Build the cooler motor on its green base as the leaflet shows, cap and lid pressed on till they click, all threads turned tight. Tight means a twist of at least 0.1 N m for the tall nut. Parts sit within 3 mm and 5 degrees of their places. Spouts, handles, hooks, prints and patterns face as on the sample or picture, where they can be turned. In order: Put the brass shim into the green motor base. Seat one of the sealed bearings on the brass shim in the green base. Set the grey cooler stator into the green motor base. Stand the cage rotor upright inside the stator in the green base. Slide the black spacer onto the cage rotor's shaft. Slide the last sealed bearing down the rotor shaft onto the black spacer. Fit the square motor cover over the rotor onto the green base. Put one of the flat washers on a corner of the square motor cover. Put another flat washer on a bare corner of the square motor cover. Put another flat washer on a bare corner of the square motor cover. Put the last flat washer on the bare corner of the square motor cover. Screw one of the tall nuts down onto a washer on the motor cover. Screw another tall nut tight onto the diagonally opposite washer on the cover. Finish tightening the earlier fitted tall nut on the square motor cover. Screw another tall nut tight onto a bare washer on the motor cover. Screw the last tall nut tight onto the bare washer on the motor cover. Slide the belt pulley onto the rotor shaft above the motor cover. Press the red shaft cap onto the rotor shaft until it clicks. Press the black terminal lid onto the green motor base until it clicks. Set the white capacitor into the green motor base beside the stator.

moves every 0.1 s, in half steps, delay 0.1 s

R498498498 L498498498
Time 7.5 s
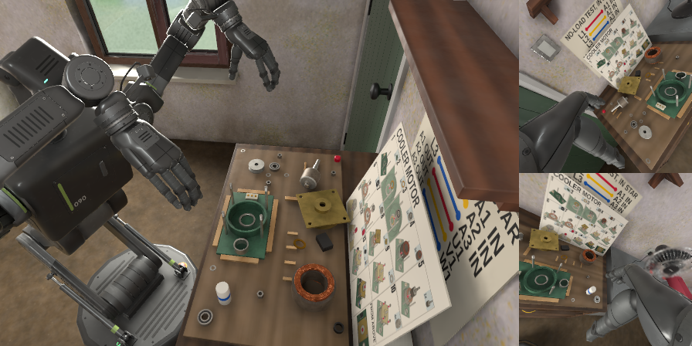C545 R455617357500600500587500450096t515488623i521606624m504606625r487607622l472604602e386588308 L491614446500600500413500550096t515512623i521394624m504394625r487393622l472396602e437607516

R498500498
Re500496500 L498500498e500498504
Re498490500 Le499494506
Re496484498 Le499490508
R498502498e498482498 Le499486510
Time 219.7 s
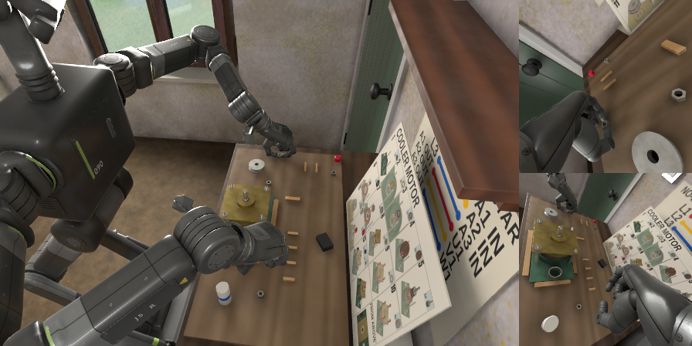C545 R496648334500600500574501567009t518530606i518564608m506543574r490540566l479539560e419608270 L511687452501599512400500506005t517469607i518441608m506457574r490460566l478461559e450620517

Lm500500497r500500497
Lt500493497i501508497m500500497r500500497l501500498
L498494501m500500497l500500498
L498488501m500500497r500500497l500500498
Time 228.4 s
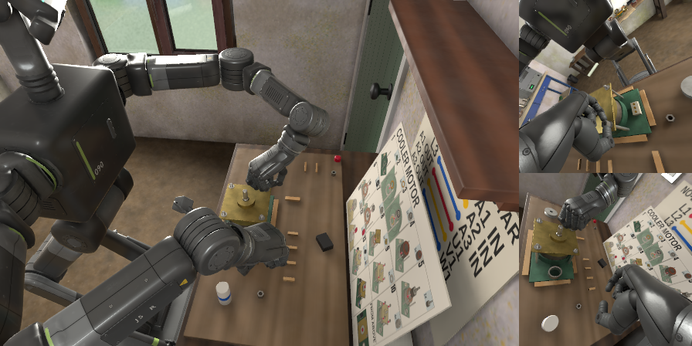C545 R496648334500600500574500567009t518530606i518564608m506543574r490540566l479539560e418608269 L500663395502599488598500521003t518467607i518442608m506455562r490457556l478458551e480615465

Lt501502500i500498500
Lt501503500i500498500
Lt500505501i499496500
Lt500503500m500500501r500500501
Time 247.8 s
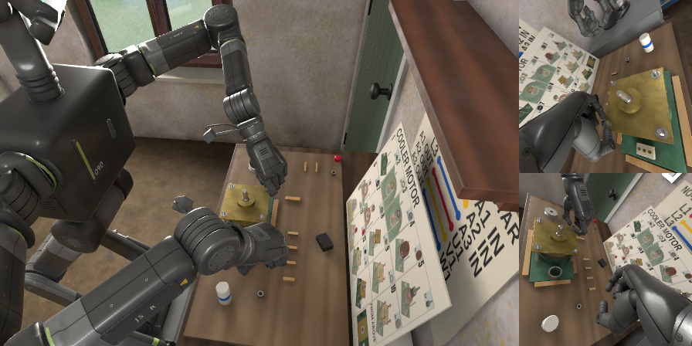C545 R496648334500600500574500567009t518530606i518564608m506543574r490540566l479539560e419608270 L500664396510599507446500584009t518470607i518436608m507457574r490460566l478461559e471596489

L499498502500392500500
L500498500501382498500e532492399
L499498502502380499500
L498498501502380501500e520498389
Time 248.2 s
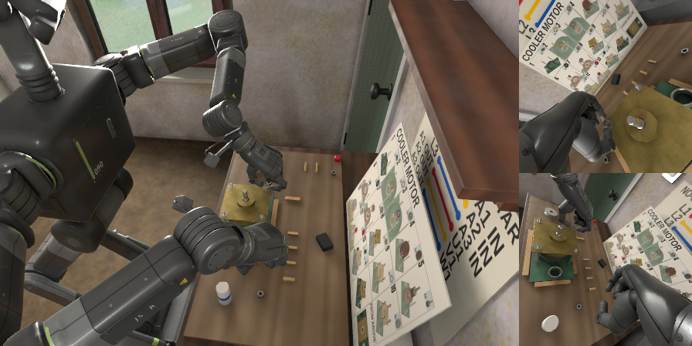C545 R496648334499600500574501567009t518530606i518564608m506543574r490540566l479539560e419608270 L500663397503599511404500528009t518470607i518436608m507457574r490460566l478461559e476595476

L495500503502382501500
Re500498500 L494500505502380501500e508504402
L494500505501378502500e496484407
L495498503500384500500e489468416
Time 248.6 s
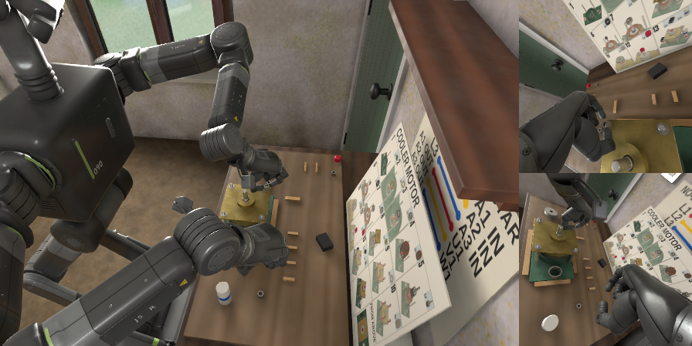C545 R496649334499600500574501567009t518530606i518564608m506543574r490540566l479539560e419608270 L500664397494599510413500450009t518470607i518436608m507457574r490460566l478461559e479596456

L496496501500404500500e487470430
L496496501500428500500
L499496504500462500500
L499500504500486500500
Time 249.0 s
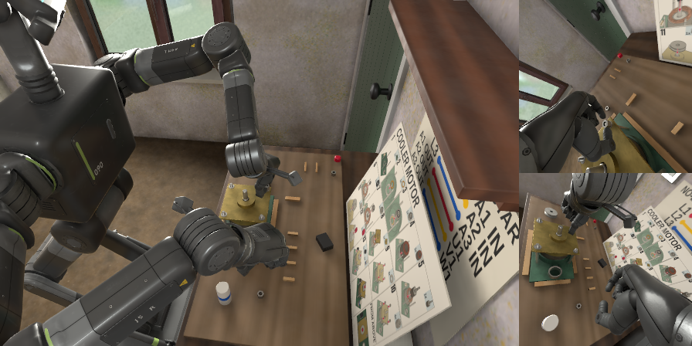C545 R496648334500600500574500567009t518530606i518564608m506543574r490540566l479539560e419608270 L499663396489599504464500407009t518470607i518436608m507457574r490460566l478461559e477591443

hold
L498498501
Lt500498499i500502499
Lt500495500i500506500
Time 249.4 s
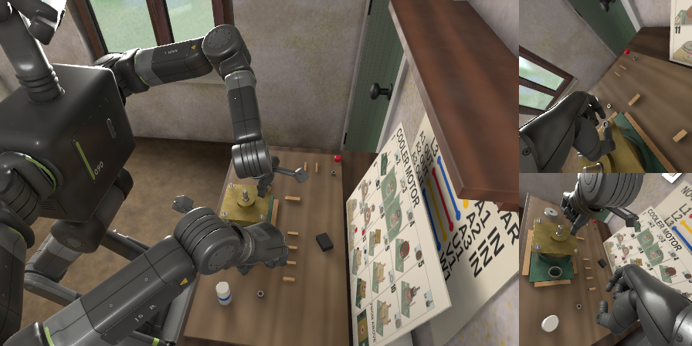C545 R496648334500600500574501567009t518530606i518564608m506543574r490540566l479539560e419608270 L499663397489599504470500405009t518470607i518436608m507457574r490460566l478461559e477592442

hold
Li501505500
Lt500502500i501506500
Lt500502499i500501499
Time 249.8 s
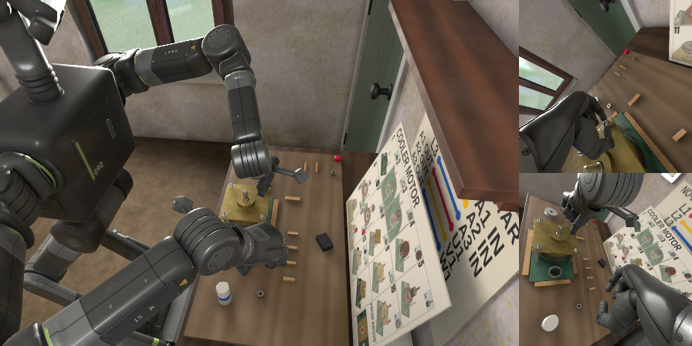C545 R496648334500600500574500567009t518530606i518564608m506543574r490540566l479539560e419608270 L499663396489599504470500405003t517467607i518441608m507457574r490460566l478461559e477592442

Lt500498498i500503498
Lt501494496i501505496m500500497r500500497l501500498
Lt501492496i501506496
Lt501494497m500500497r500500497l501500497
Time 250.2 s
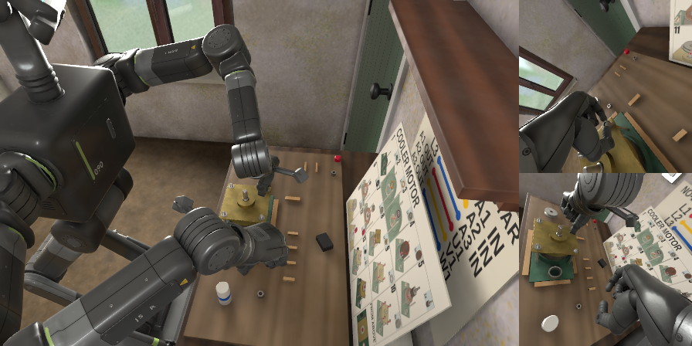C545 R496648334500600500574501567009t518530606i518564608m506543574r490540566l479539560e419608270 L499663397489599504470500405003t517467606i518443608m507457573r490460565l479461559e477592442

L499498504500502500500t501493497i502508496m500500497r500500497
L499498504500524500500m500500497r500500497l500500498e497486503
L499498504500552500500m500500497r500500497l500500498
L501500502500582500500m500500497r500500497l500500498
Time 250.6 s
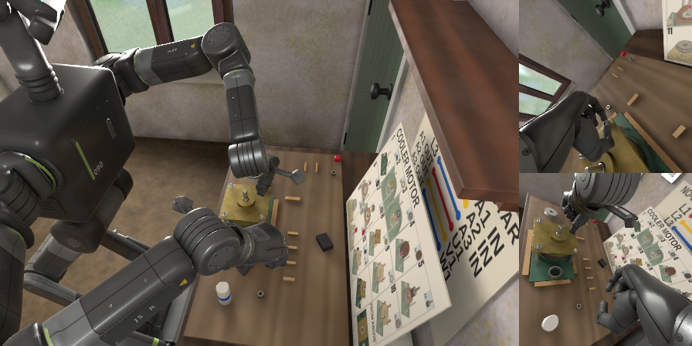C545 R496648334500600500574500567009t518530606i518564608m506543574r490540566l479539560e419608270 L499663397489599505464500407002t518467606i519443608m507457569r490460561l479460556e477591443

L501500502500602500500e496474549
L501500502500614500500m500500497r500499498l500499498
L502500501500618500500e491474579
L500500500499618502500
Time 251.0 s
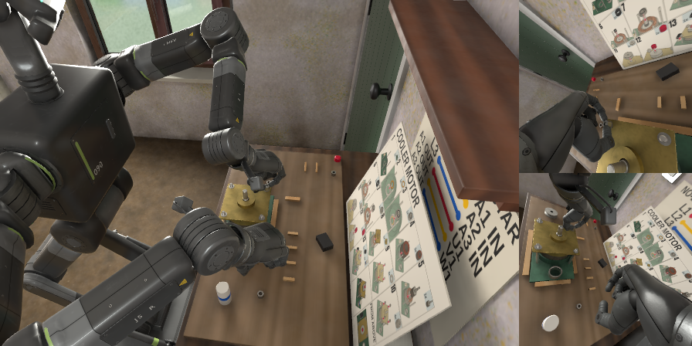C545 R496649334500600500574500567009t518530606i518564608m506543574r490540566l479539560e419608270 L500663397495599511410500456002t518467606i520443608m507457565r491460558l479460553e476586452

L500500500499618502500m500499498r499499499l500499498e487494600
L498500499500618500500
L498500499500620500500e478508602
L496500501500610500500m500499499r500499499
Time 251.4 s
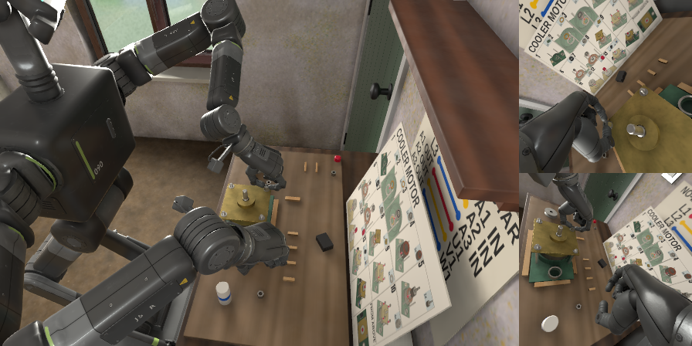C545 R496648334500600500574500567009t518530606i518564608m506543574r490540566l479539560e419608270 L501663397504599512406500535002t518466606i520443608m507456563r490459557l478459551e474584471

L496500501498598499500e476500566
L496500501499586502500e479482537
L496500501499576502500
L496500501499566502500
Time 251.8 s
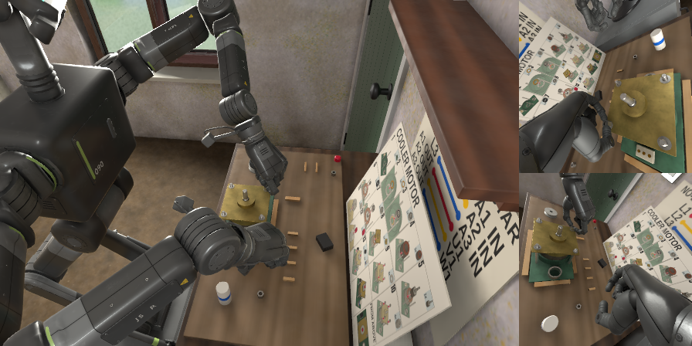C545 R496649334499600500574501567009t518530606i518564608m506543574r490540566l479539560e418608269 L501663396510599508443500582003t518466606i520442608m507455562r490458556l478459551e469583484

L496500501498562499500e505544526
L496500501500562500500e513584533
L496500501499566502500e517608528
L496500501499574502500e517614513
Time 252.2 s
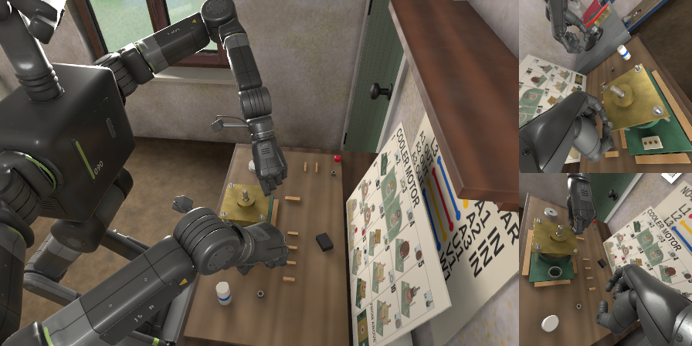C545 R496648334500600500574500567009t518530606i518564608m506543574r490540566l479539560e418608269 L501663396513599502489500599003t518466606i520442608m507455562r490458556l478459551e469590489

L495500503499580502500e519612491
L495500503500596500500
L495500503500610500500
L494500505500620500500
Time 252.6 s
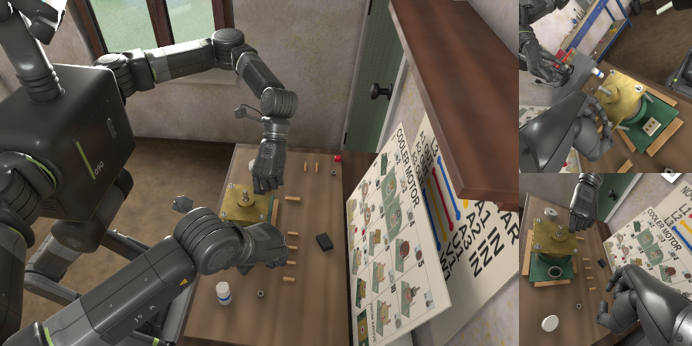C545 R496648334500600500574501567009t518530606i518564608m506543574r490540566l479539560e418608269 L500663395511599494546500589003t518466606i519442608m507455562r490458556l478459551e473611488

L494500505500618500500
L494500505500602500500e526502403
L494500505502578501500
L494498505502546501500
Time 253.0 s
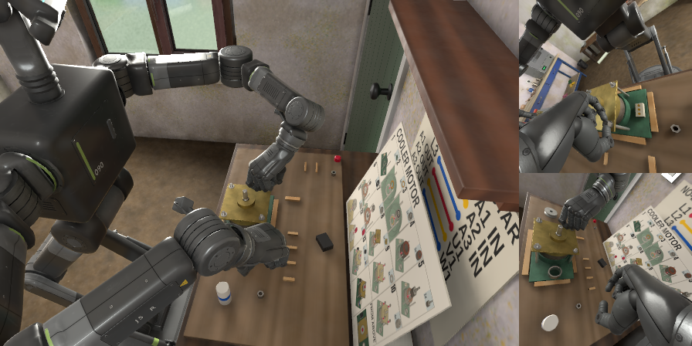C545 R496649334499600500574501567009t518530606i518564608m506543574r490540566l479539560e418608269 L500663395505599488591500541003t517466606i520442608m507455562r490458556l478459551e479616471

hold
hold
Lt502494497r500499499
L497500503t501497499i500504498r500499500
L497500503501500498500t501500500i500499500r500501500
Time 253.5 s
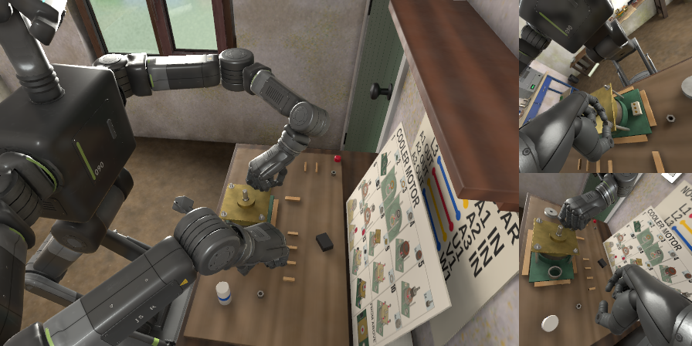C545 R496648334500600500574501567009t518530606i518564608m506543574r490540566l479539560e418608269 L500663395502599488598501521003t517467606i520443608m507455562r490458556l478459551e480615465

Lt500501500r500501500
Lt500502500i500498500
Lt500503500i500497500
Lt500504501i500496500
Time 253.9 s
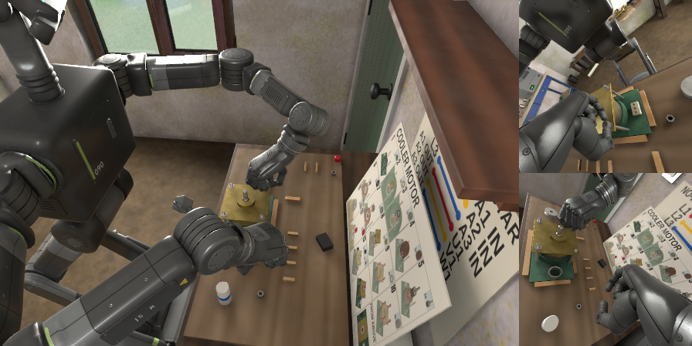C545 R496648334500600500574500567009t518530606i518564608m506543574r490540566l479539560e418608269 L499663395502599488598501521005t517468607i519441608m507455562r490458556l478459551e480615465

Lt500504500
Li499497500m500500501r500500501l500500501
Lt501499499i499498500m500501505r500501502l500501501
Lm500501508r500501506l500501504
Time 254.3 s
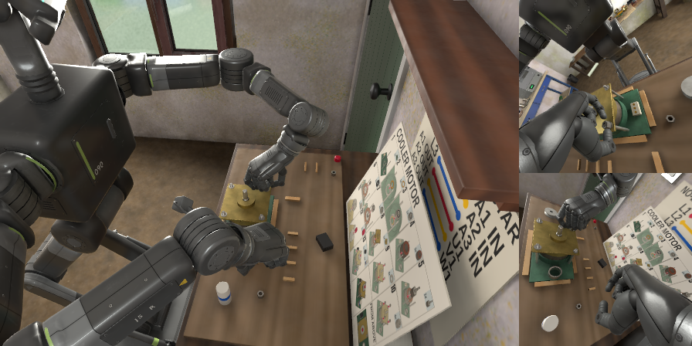C545 R496648334500600500574500567009t518530606i518564608m506543574r490540566l479539560e418608269 L499664395502599488598500521011t517472607i519437608m507455562r490458556l478459551e480615465

Li499499500m500501508r500501504l501503505
Lt500499500m499500506l501501506
L499498502500482500500m499500504r500500505
L499498502500454500500m500500503l500499503
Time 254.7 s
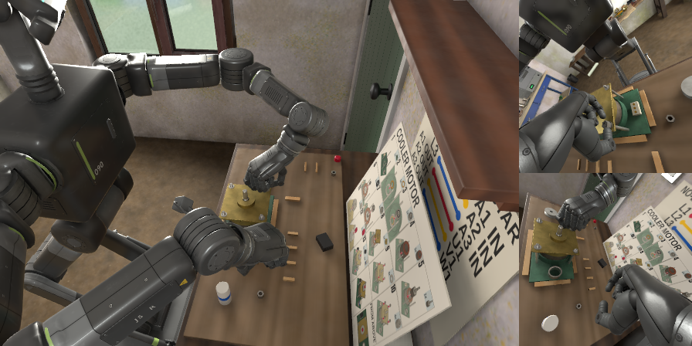C545 R496648334500600500574501567009t518530606i518564608m506543574r490540566l479539560e418608269 L499664395503599488598500522010t518470606i518436608m506456572r490460561l479461557e480615465

L499498504500424500500l500500502e485498571
L499498504500400500500m500500501
L499496504500386500500
L499498502498384499500e468476587
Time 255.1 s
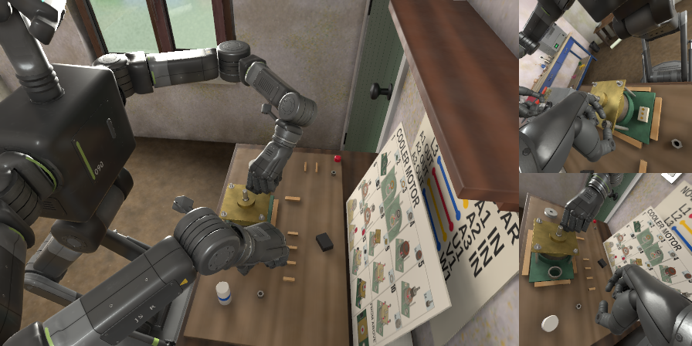C545 R496648334500600500574500567009t518530606i518564608m506543574r490540566l479539560e418608269 L500664395508599492572499570009t518470606i518436608m506456574r490460566l479461559e477615477

L500496500498392499500e469450570
L500496500498406499500
L500496500498418499500
L498500501498424499500
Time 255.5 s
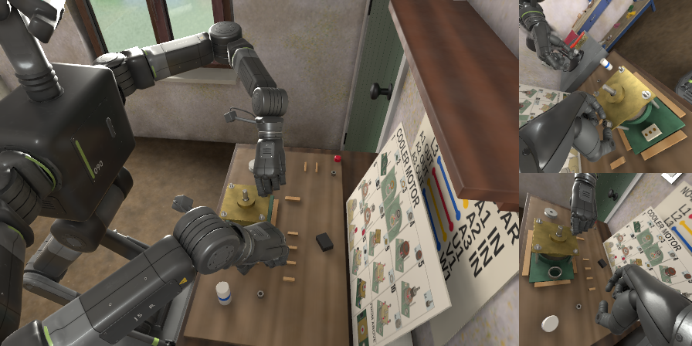C545 R496648334500600500574500567009t518530606i518564608m506543574r490540566l479539560e418607269 L500663396512599499516499599009t518470606i518436608m506456574r490460566l479461559e472607491

L498498501498426499500
Re500502500 L497498503500426500500e501484496
L498498501500422500500
L499498502500416500500
